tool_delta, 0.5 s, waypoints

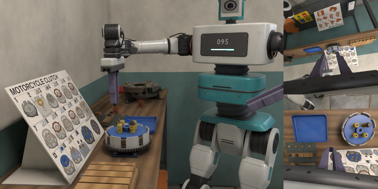R -111 228 1022, 0 100 1, -28 1 -96, 13. L 330 198 784, -83 50 26, -30 0 -95, 40. Base. Camera 1196, 0 20 98, 100 2 0

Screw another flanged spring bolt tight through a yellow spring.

R560591485499500406487 L500500500500500500500 B500500500
